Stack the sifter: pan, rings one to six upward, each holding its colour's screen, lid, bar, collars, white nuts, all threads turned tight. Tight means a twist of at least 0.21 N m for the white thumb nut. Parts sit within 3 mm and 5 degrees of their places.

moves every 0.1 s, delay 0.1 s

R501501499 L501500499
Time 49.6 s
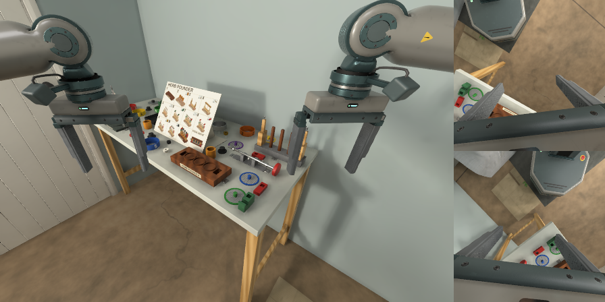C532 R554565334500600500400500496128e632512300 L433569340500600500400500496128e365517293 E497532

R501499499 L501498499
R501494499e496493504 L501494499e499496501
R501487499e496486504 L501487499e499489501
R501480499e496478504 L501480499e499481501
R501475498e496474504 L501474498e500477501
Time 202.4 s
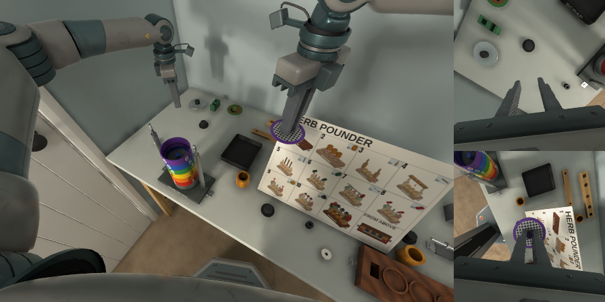C552 R536578327501600499583500555014e619513309 L449620408500600500523500403042e396541341 E508552

B542517469
B536514474
B528511480
B519508486
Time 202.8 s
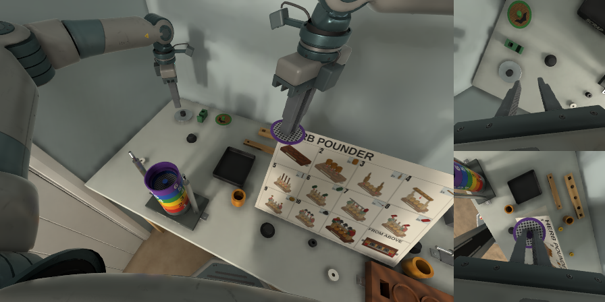C552 R536578327501600499583500555014e619513308 L449620407500600500523500403042e396541340 E508552

B509504493
hold
hold
hold
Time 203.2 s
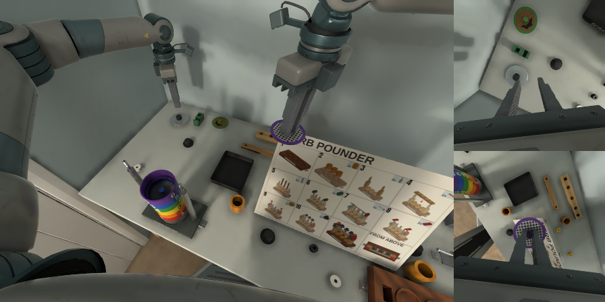C552 R536578327501600500583500555014e619513309 L449620407500600500523500403042e395541341 E508552

hold
hold
hold
hold
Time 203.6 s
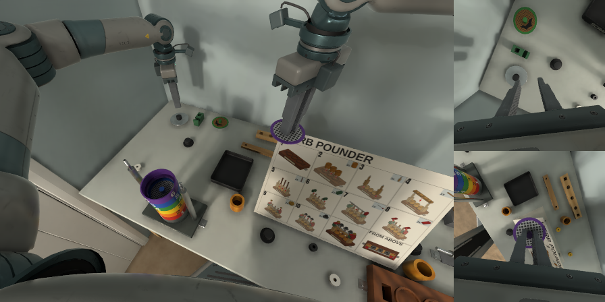C552 R536578327500600499583500555014e619513309 L449620408500600500523500403042e396541341 E508552

hold
L496508506500498500500
L492519515500497500500
L488530524500495500500
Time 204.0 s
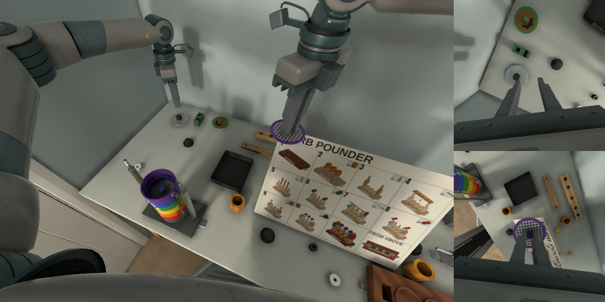C552 R536578327501600500583500555014e619513309 L448623410500600500525500403042e397543342 E508552

L486533527500495500500
L487530524501495500500
L490524519501496500500
L494513511
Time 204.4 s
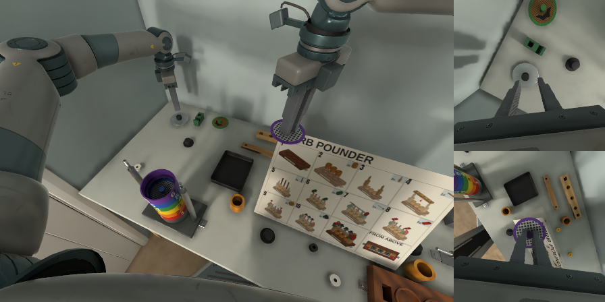C552 R536578327501600500583500555014e619513309 L443634419500600500531499405042e403551345 E508552

hold
hold
hold
hold
hold
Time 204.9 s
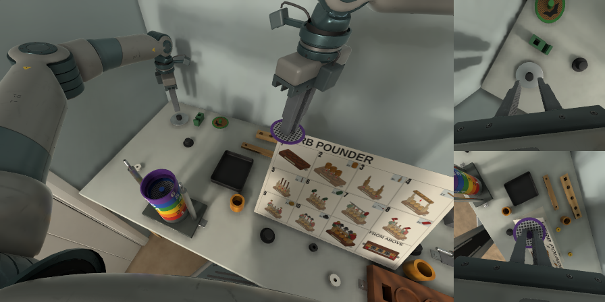C552 R536578327500600500583500555014e619513309 L443635420500600500531500405042e404552345 E508552

L500513499
L500526499
L500536498
L500535499
L499529499
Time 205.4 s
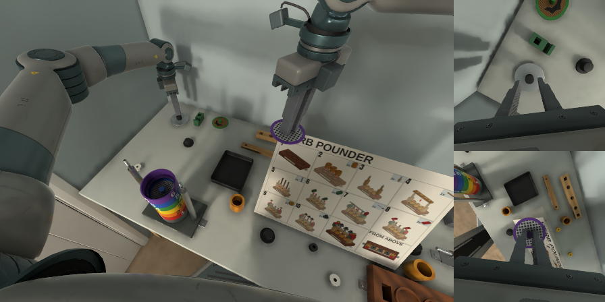C552 R536578327500600500583500555014e619513309 L443645420500600500531500405042e406558345 E508552

L500521498
L500511499
hold
hold
